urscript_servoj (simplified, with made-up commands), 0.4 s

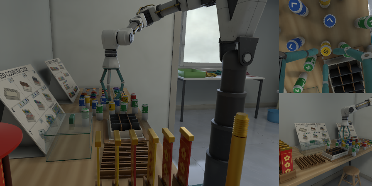R joints 73 53 -104 109 70 -68 -70, 506 -251 106, 0 0 -100, -66 75 0, 41, tips 0 -27 199, 23 14 200, -23 14 200. Torso joints 495. Base. Camera 618 742 349, -25 -95 -21, -97 25 2
servoj([1.2748, 0.9198, -1.8146, 1.9091, 1.2181, -1.1897, -1.2158])
rq_move(195)
set_thumb([0.000, -0.027, 0.199])
set_index([0.023, 0.014, 0.200])
set_middle([-0.023, 0.014, 0.200])
set_torso([0.495])
set_base([0.000, 0.000, 0.0000])

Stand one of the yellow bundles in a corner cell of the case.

servoj([1.2653, 0.9189, -1.8451, 1.8964, 1.1922, -1.1569, -1.2018])
set_base([0.000, 0.000, -0.0001])
